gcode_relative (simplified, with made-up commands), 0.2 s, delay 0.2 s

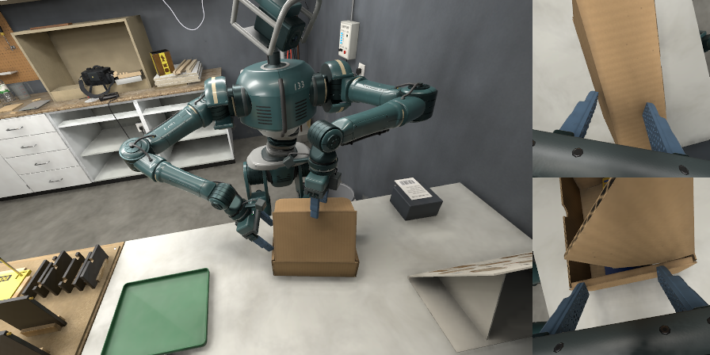R 414 -111 88, 11 57 -82, 98 -21 -2, 89. L 459 33 228, 4 -4 -100, -79 61 -6, 59. Base. Camera 926 -128 711, -79 4 -61, 13 99 -10

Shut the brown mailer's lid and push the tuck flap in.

T1 G91 G1 X0.1 Y0.1 Z-2.5 A-0.4 B-0.3 C-0.1 S88.9
T2 G91 G1 X0.0 Y0.0 Z0.0 A0.0 B0.0 C0.0 S58.4
